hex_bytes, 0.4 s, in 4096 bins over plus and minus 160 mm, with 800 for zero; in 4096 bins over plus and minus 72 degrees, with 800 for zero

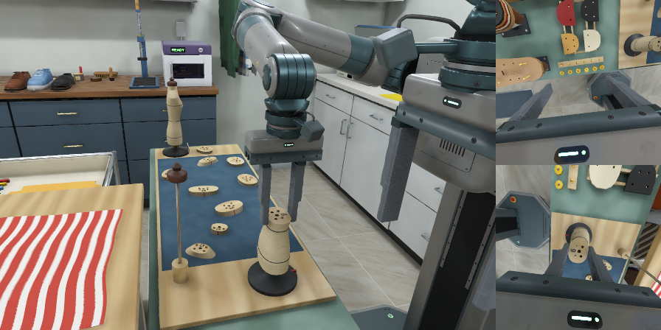R 69 344 553, 0 100 0, -97 0 -24, 44. L 198 212 289, 0 100 0, -27 0 96, 128. Base. Camera 509, 1 40 92, 100 -3 0

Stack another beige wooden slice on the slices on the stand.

8048017FC8008008008B2800800800800800800000800800800
